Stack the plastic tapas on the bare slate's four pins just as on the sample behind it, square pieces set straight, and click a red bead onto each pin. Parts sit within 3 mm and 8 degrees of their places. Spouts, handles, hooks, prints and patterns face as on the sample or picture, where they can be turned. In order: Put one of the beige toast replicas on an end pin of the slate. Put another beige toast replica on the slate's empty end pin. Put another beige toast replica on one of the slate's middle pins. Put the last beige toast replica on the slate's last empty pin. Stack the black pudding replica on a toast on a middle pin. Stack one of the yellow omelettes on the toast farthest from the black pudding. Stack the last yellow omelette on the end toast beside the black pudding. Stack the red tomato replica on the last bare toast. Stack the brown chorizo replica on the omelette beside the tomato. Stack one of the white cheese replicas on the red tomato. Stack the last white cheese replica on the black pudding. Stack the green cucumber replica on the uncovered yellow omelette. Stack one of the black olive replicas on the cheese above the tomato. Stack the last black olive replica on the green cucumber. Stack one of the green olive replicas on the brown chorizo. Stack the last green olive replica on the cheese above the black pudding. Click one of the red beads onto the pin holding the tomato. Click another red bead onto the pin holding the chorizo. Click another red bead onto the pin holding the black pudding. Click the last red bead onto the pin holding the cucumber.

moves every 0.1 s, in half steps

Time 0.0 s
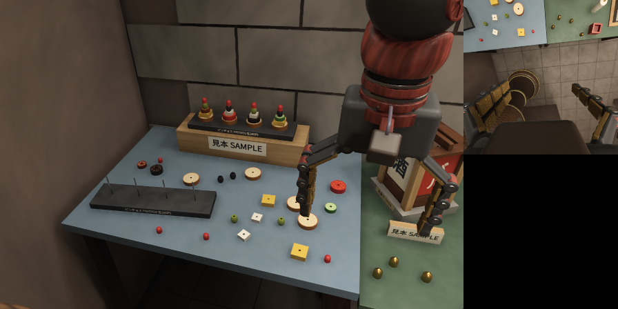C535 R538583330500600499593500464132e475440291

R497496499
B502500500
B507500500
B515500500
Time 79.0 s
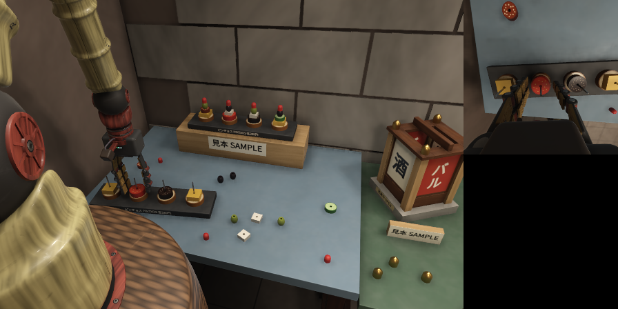C535 R423653436500600500599500483058e430488392

R500418500
R494422530
R488448560498500501493
R484486589
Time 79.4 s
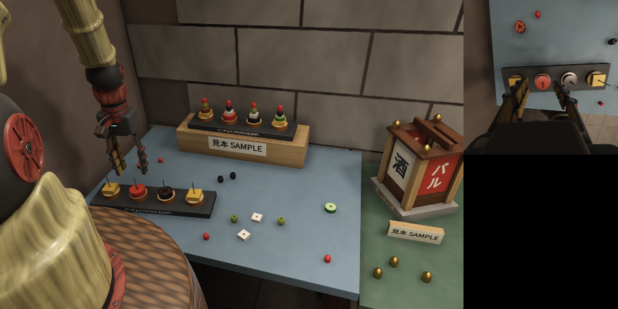C535 R422639441500600500599500483058e431479388

R483514603
R481532603
R481536599
R484540589
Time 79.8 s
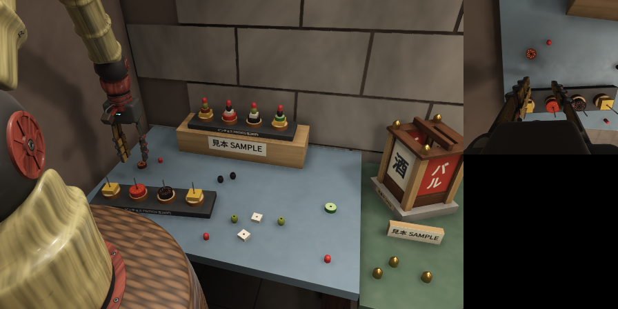C535 R418645463500600498599499483051e429493398

R487540580
R489538562
R492536546
R495526526
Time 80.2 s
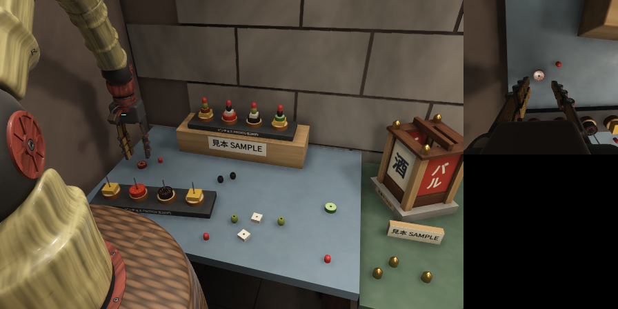C535 R415654477500600499599499483051e428509404

R498518511
hold
hold
hold
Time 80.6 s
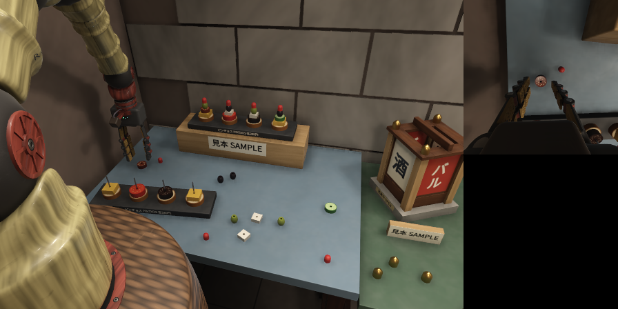C535 R415656479500600499599500483051e427512405

hold
R501508497
R501518497
R501528497
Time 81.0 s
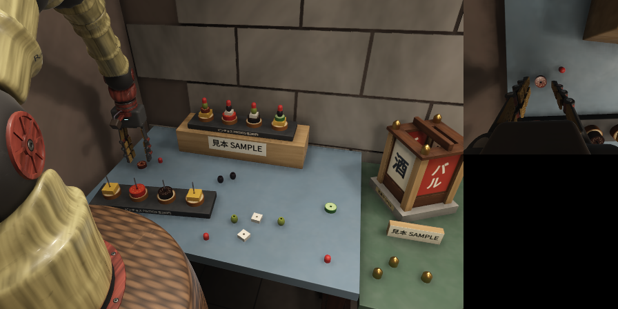C535 R415659479500600500599500483051e427514406

R501528497503500501476
R500522496
R501512497
R501504497
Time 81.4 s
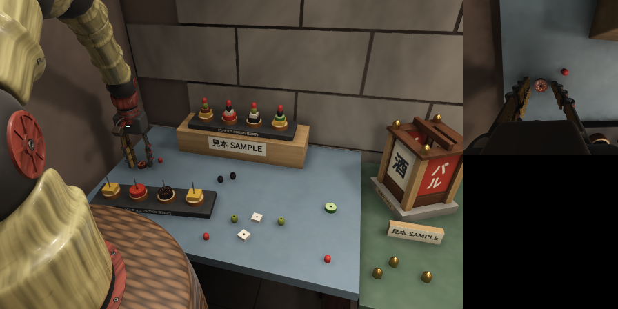C535 R415664479500600500599500483051e427518406

hold
hold
hold
hold
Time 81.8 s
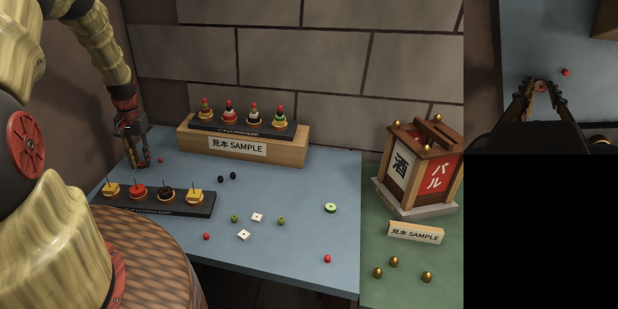C535 R415664479500600500599500483031e427518406

hold
R501482497
R500466494500500500495
R495440481
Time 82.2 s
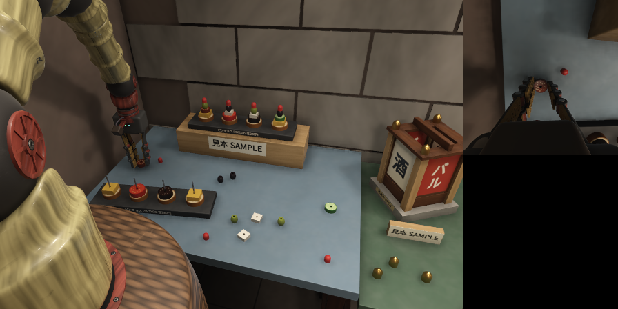C535 R415662479500600501599501483030e427516406

R490426461
R481420437
R475428415497500499500
R472438404
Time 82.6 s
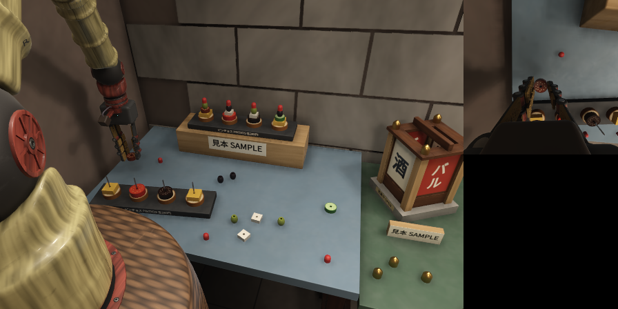C535 R411647468500600501599500483030e425497399

R470446402
R470456402
R472464408
R477476421
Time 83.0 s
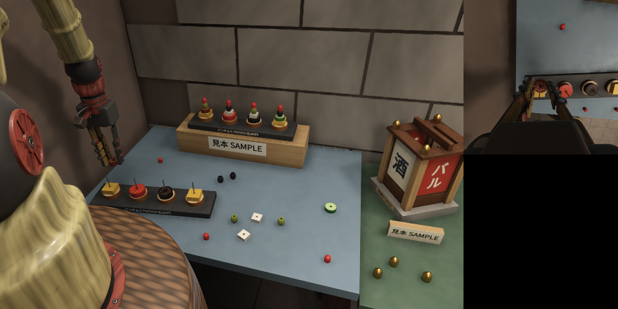C535 R405638448500600501599500483030e421482389

R482488436
R489500459
R494506479
R498506490
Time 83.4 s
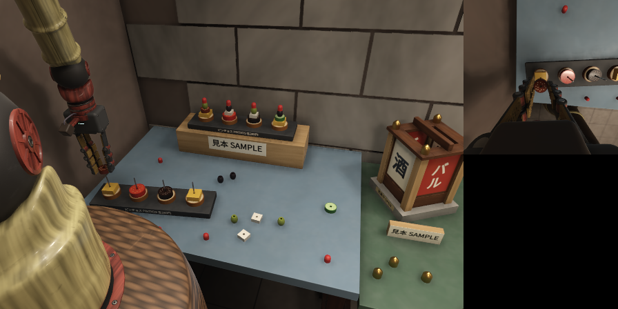C535 R402638439500600500599500483030e419479386

hold
hold
hold
hold
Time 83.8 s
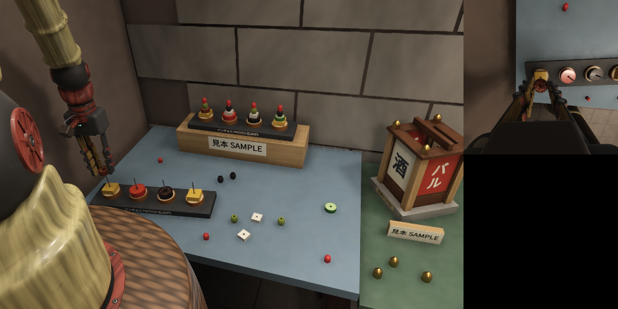C535 R402638439500600500599500483030e419479386

R501502497
R502508499
R502512499
R500514500
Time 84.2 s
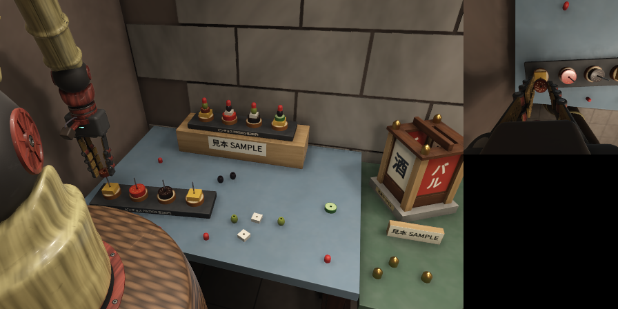C535 R402640439500600500599500483030e419481387

R501524497
R500532496
R500538496
R500534500
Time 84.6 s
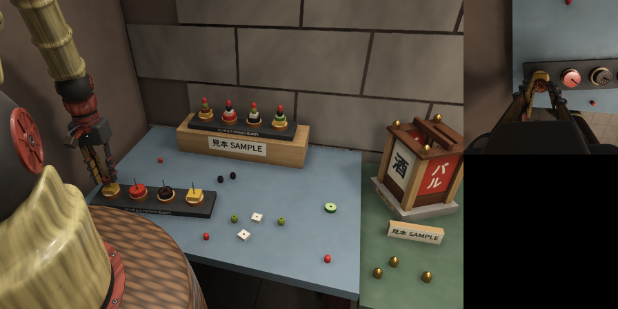C535 R402647439500600500599500483030e418486389

R501526497
R503516497503500501514
R501506497
R501500497500500500500
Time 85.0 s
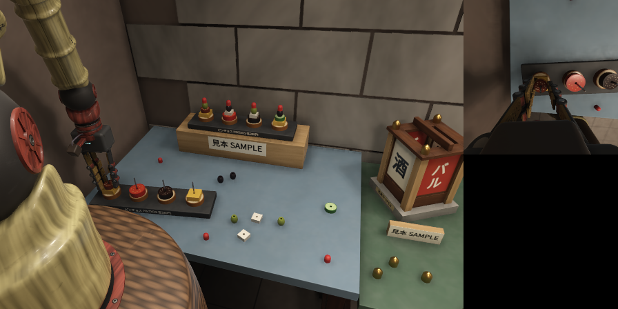C535 R402652439500600501599500483030e417490391

hold
hold
hold
hold
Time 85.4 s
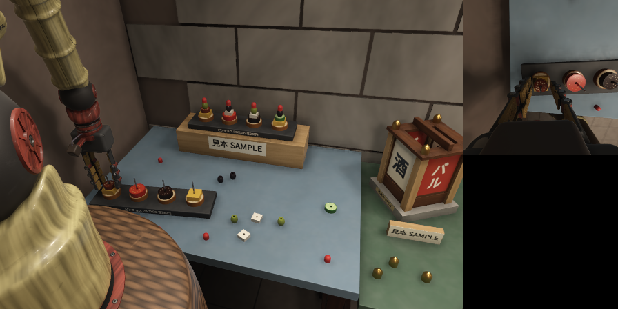C535 R402652439500600500599500483044e417490391

hold
R501484497
R501468497
R503440497
R510422492
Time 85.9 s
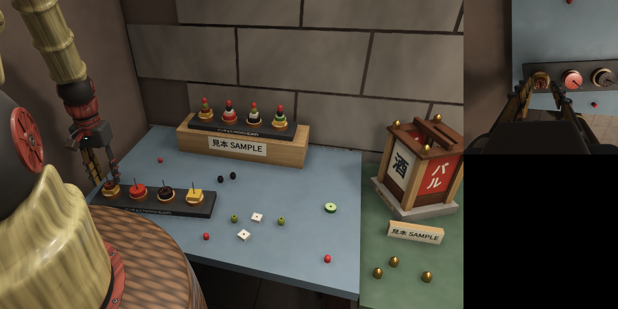C535 R402646439500600500599500483044e418485389

R542432480500504500500
R578462462500508500500
R602488453498512501500
R607496454498516501500
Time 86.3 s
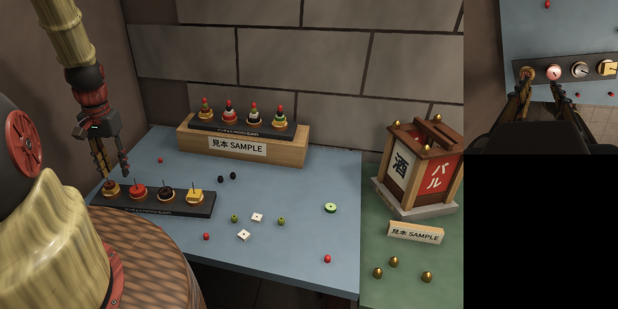C535 R415637433499600501598501478044e427475384

R605502454499518498500
R602506453499518498500
R600508452499518498500
R602508453499516498500
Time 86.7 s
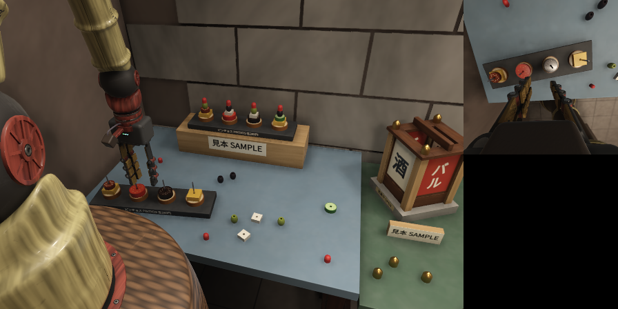C535 R437639424499600500594501466044e440473382

R602510453499516498500
R602512453499518498500
R602514453499518498500
R602516453499516498500
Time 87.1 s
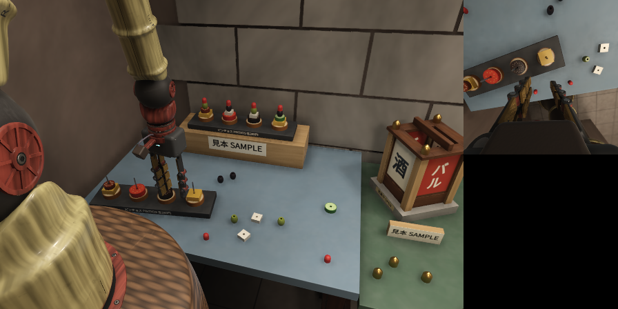C535 R457642415499600500589501455044e454473381

R603518455501516497500
R602520453499518498500
R600522454499518498500
R599524457499518498500
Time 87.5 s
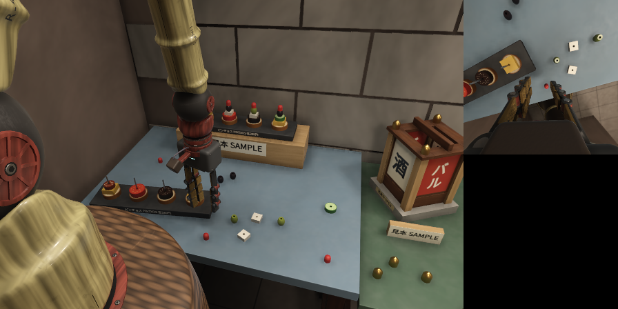C535 R478646406499600500583501444044e470476378

R593528459501516497500
R585530464501516497500
R565530469500514500500
R547530476500514500500
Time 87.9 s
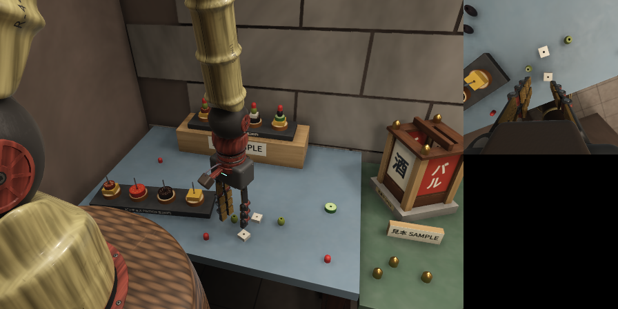C535 R495652399499600500576501435044e484482375

R527524488499510498500
R512518491499506498500
R504506499
hold
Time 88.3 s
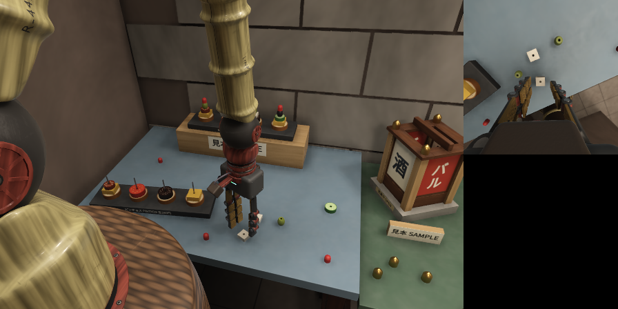C535 R499657397499600500572500431044e487486376

hold
hold
R501508497500502500500
R499520498
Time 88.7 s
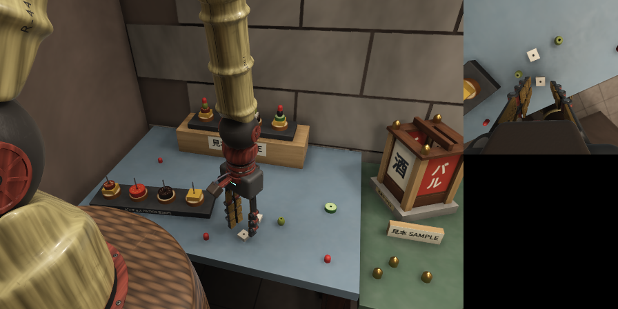C535 R499657397500600500572500431044e487486376

R499528498
R499528498502500499475
R499524498
R499514498
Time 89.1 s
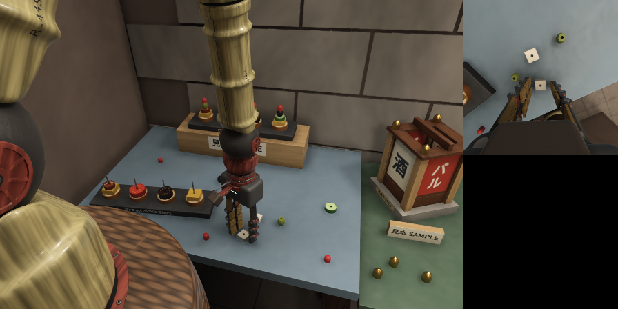C535 R499664398500600500572500430044e489492378

R499506498
hold
R499498498500500500500
hold
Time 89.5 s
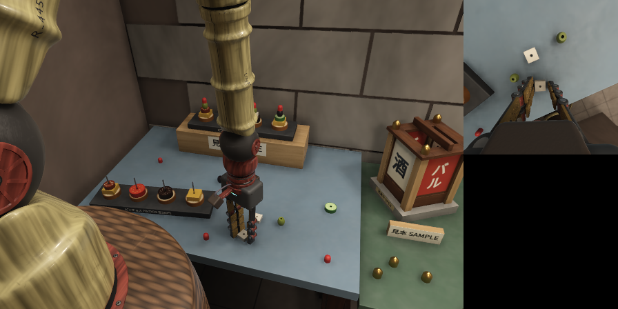C535 R499664397500600500572500431029e489493379

hold
hold
hold
R501484497500500500494
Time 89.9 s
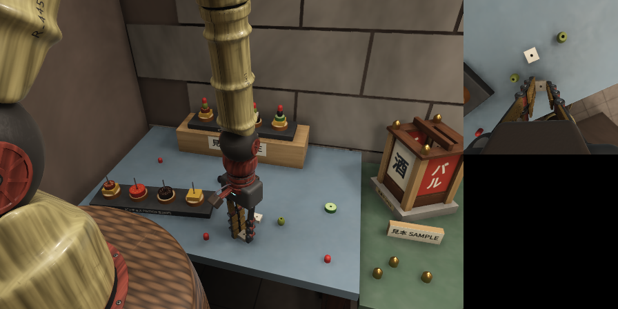C535 R499665397500600500572500431024e489493379

R497466499
R478446510500494500500
R451438523500488500500
R424440537500484500500
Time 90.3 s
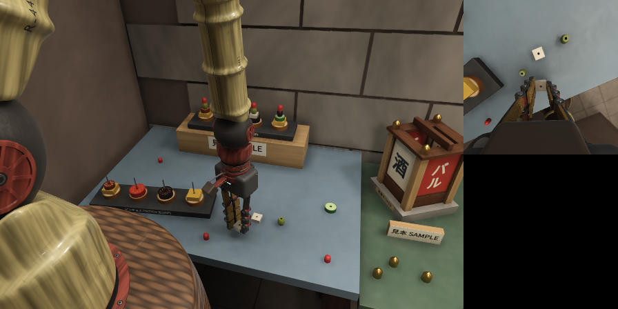C535 R495656400500600500575500434024e483484377

R408450545500480500500
R399458549499478503500
R397462551499478503500
R397466549501478502500
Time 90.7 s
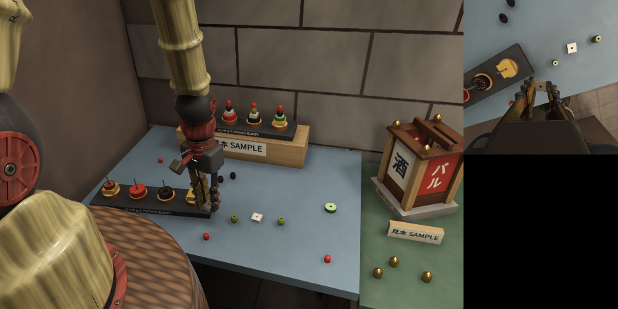C535 R475647410501600500584499445024e467477380

R397468549501478502500
R396470547501480502500
R397470549501480502500
R397474551501478502500
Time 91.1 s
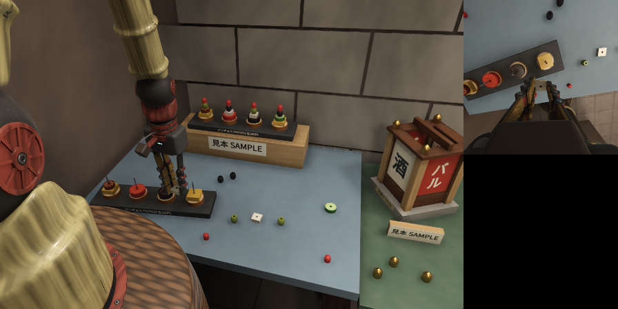C535 R454641420501600500591499458024e450474382

R397476551499478503500
R400480548499478503500
R406484546501478504500
R420492536501480504500
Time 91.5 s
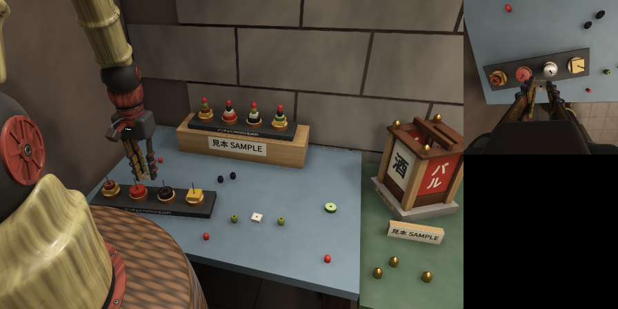C535 R433637430501600500596499473024e437474383

R438498529501484502500
R462504518501488502500
R479508508501490502500
hold
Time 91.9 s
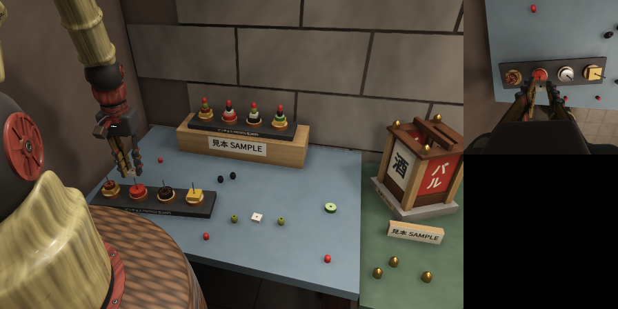C535 R424638435500600500598500483024e432476385

hold
R501498497
hold
hold
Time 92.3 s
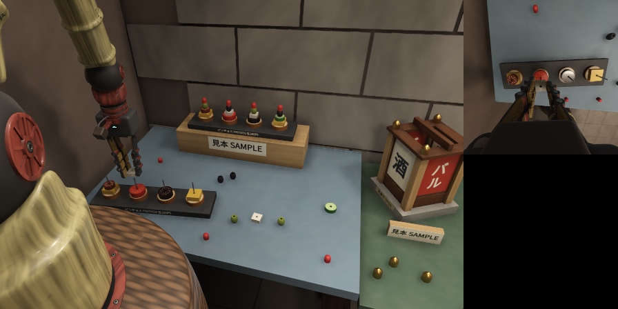C535 R423639435500600500599500483024e431477386

R501502497
R500508496
R500512496
R501516497
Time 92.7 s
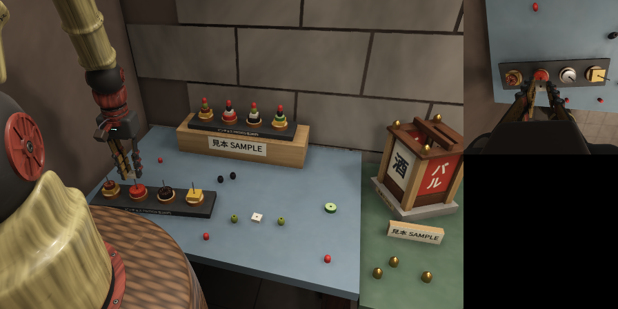C535 R423641435500600500599500483024e431478386

R501524497
R501532497
R501538497
R501536497
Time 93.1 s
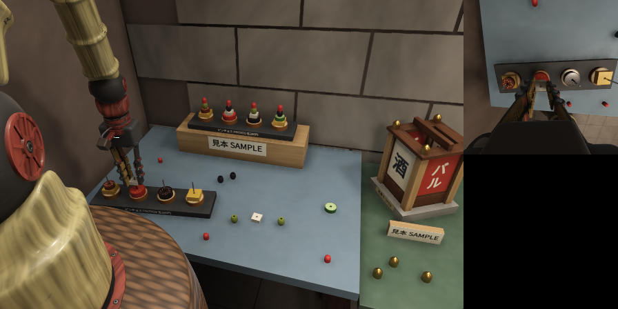C535 R423647435500600500599500483024e431484389

R501528497
R501514497502498499512
R500504496
Re499504520
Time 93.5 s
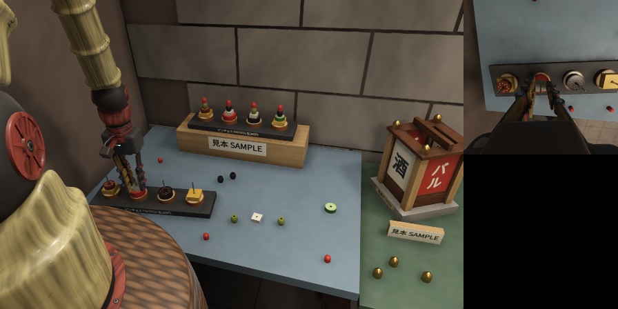C535 R423652435500600500599500484025e430487391

R501498497
R501498497
hold
hold
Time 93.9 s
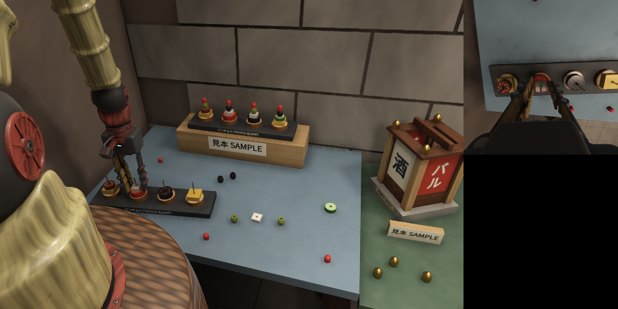C535 R423652435500600500599500484036e430487392

hold
R501482497
R501464497
R506436498
R517418494500502500500
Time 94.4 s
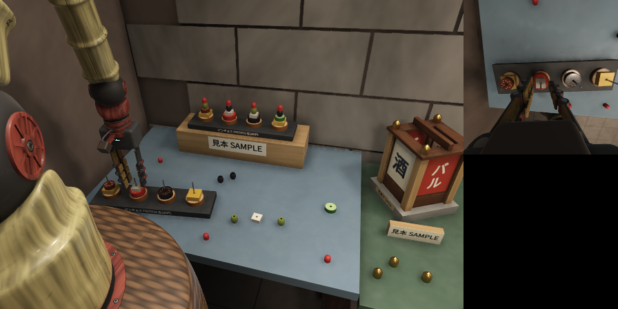C535 R424646435500600500599500484036e431482389

R554430484
R592460472498504501507
R613488466498508501500
R617498469500510500500
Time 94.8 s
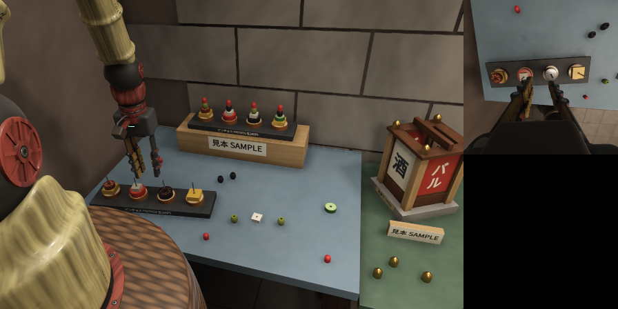C535 R439636431499600500598501481036e442473384

R616504467499510498500
R616506467499510498500
R616508467499510498500
R615512465499510498500
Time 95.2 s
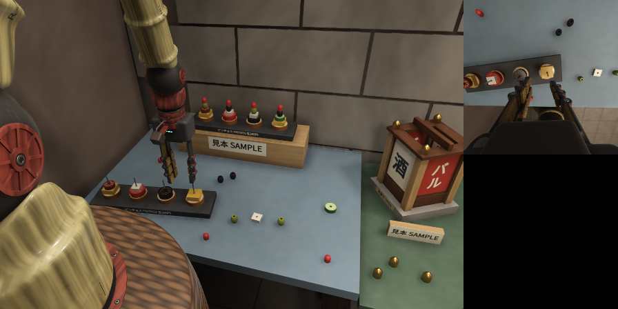C535 R462638425499600500597501474043e457473382

R615516465499510498500
R613520466501510497500
R614526468501508497500
R611530467499508498500
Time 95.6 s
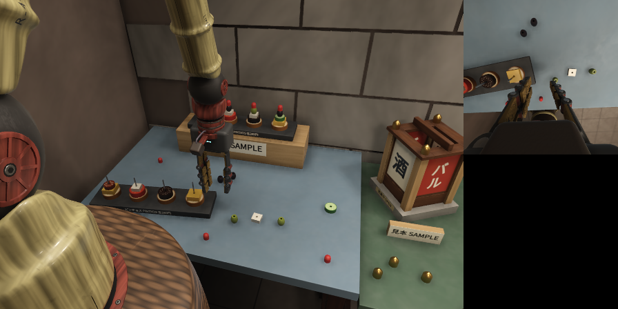C535 R486643418499600500595501468043e473476380

R604536470499510498500
R593540474499510498500
R573544479501508497500
R552542485501508497500
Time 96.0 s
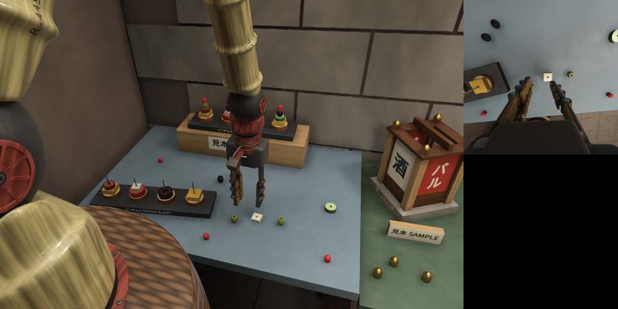C535 R505651413499600500592501462043e487484379

R526534490
R511522496499504498500
R501510497
hold
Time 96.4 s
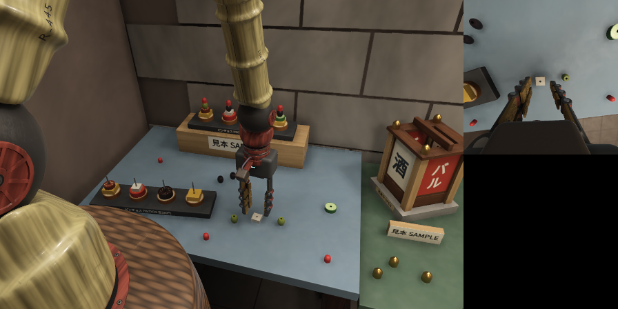C535 R508657412500600500591500459043e490489380

R499496498502500499500
hold
R499498498
R500500500
